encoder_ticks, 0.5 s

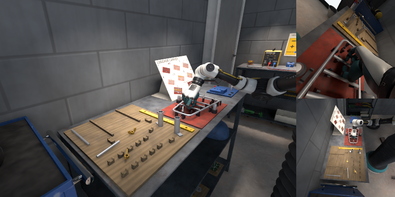R joints 24 54 97 82 -86 -49, 483 -409 23, 6 -4 -100, 53 85 0, 8, tips 18 30 106, 19 62 108, 6 45 65, -10 42 58, -22 41 52. Torso joints 282. Base. Camera 533 416 393, 22 -91 -36, -97 -23 -2
2319,2658,3156,2979,1070,1495,8,18,30,106,19,62,108,6,45,65,-10,42,58,-22,41,52,282,0,0,2048

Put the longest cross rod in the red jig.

2318,2659,3156,2979,1070,1495,8,18,31,106,18,63,108,6,44,73,-10,41,65,-21,39,59,282,0,0,2048
